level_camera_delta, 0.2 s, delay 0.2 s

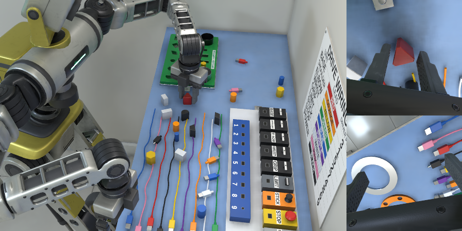R -120 818 522, 0 100 0, 36 0 93, 110. L 49 921 1057, 0 100 0, 85 0 -53, 39. Base. Camera 1800, 0 69 72, 100 0 0

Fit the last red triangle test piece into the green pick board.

R500500500 L500500500500500500461 B500500500
